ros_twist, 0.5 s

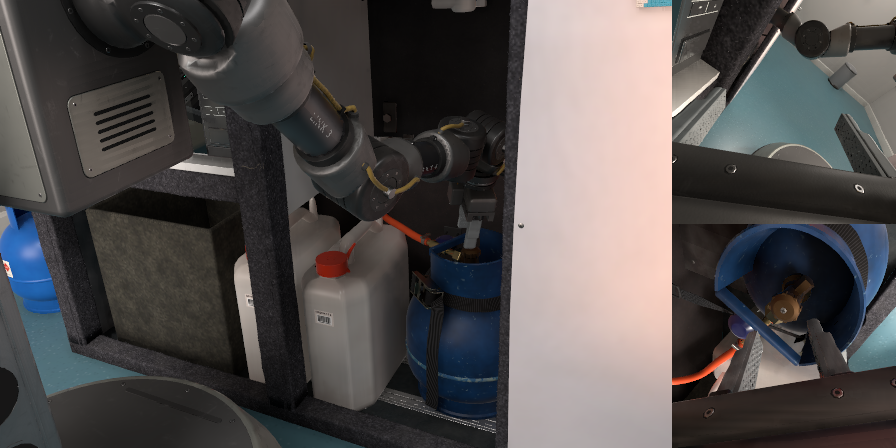R 685 -300 367, 22 21 -95, -83 -48 -30, 46. L 381 147 611, 4 -98 -20, -91 -12 40, 110. Camera -369 -629 889, 79 46 -41, 47 -88 -7

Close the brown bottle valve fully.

right_twist: {linear: {x: 0.008, y: -0.022, z: -0.010}, angular: {x: 0.05, y: 0.09, z: -0.07}}
right_gripper: {position: 0.046}
left_twist: {linear: {x: 0.000, y: 0.000, z: 0.000}, angular: {x: 0.00, y: 0.00, z: 0.00}}
left_gripper: {position: 0.110}
